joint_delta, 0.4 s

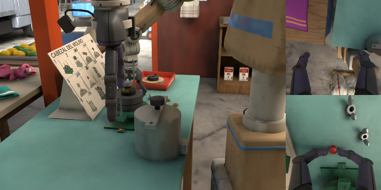R joints 72 34 -124 49 -45 15 -54, 424 -437 8, 0 0 -100, -98 18 0, 23, tips 0 -21 129, 0 18 128. L joints 121 44 -115 101 -83 21 -126, 392 338 329, 0 0 -100, 0 -100 0, 126, tips 0 75 146, 0 -74 147. Torso joints 601. Base. Camera 327 846 522, 4 -93 -36, -100 -3 -3

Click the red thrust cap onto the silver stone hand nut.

R499501501503503497500503t500501501i500501502 B500500500
